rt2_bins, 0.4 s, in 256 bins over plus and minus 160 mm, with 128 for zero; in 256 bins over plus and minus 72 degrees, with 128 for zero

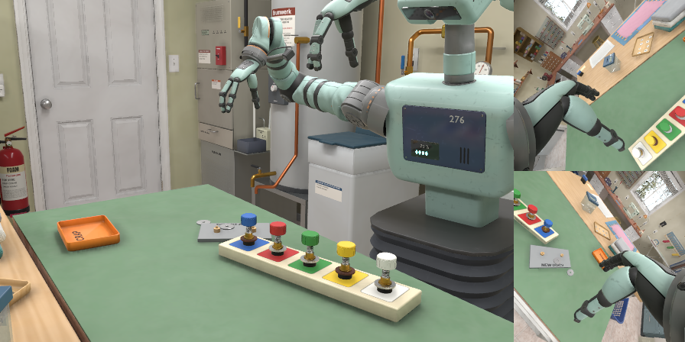R 316 -418 1122, 0 0 -100, 100 0 0, 81, tips 13 -10 103, 18 89 104, 3 90 105. L 507 9 1241, 0 0 -100, -100 0 0, 81, tips 13 10 103, 18 -89 104, 3 -90 105. Base. Camera 1151 514 1263, -67 -71 -23, -73 69 0

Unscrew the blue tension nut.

0 128 128 128 128 128 128 0 128 128 128 128 128 128 128 128 128 128 128 128 128 128 128 0 128 128 128 128 128 128 128 128 128 130 48 133
